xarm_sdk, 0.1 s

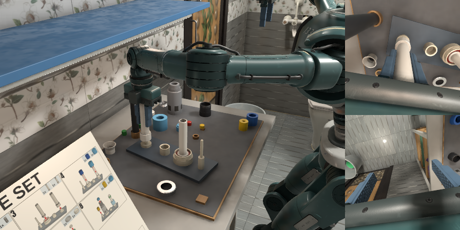R 309 -298 1191, 0 0 -100, 0 100 0, 110. L 540 286 963, 0 1 -100, -99 15 0, 25. Base. Camera 67 1016 1427, 40 -79 -46, -89 -45 -1
right.set_servo_cartesian([309.2, -297.8, 1190.7, 180.0, 0.0, 180.0])
right.set_gripper_position(850)
left.set_servo_cartesian([540.0, 286.0, 963.0, 179.8, 0.3, -98.5])
left.set_gripper_position(192)
base.move(0.0, 0.0, 0.0)

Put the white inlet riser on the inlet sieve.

right.set_servo_cartesian([309.1, -297.7, 1190.7, 180.0, 0.0, 180.0])
left.set_servo_cartesian([538.6, 286.6, 953.0, 179.9, 0.4, -98.4])
left.set_gripper_position(116)
